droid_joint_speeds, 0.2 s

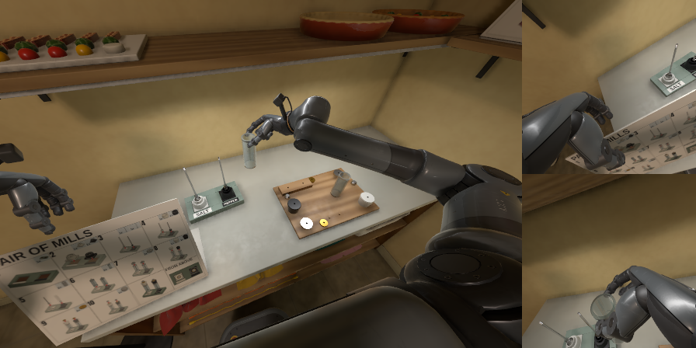R joints 35 72 -35 124 61 -45 91, 598 -122 334, 7 76 -64, 98 -19 -12, 26, tips 16 16 124, 26 72 125, 6 45 64, -14 42 57. L joints 57 115 -55 114 -79 72 -146, 433 355 337, -34 -8 -94, -90 -26 35, 59, tips 17 -9 124, 27 -85 125, 6 -85 125, -16 -85 121. Torso joints 772. Base. Head -16 47. Camera 127 -22 677, 66 -19 -73, -28 -96 0

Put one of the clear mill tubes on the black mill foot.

[0.72, -0.50, -0.34, -0.24, -0.08, -0.40, 0.17, 0.89, 0.000, 0.000, 0.000, 0.000, 0.000, 0.000, 0.000, 0.000, 0.000, 0.000, 0.000, 0.000, 0.00, 0.01, 0.00, 0.01, 0.00, 0.00, 0.00, 0.38, 0.000, 0.000, 0.000, 0.000, 0.000, 0.000, 0.000, 0.000, 0.000, 0.000, 0.000, 0.000, -0.002, 0.000, 0.000, 0.00, 0.00, 0.00]
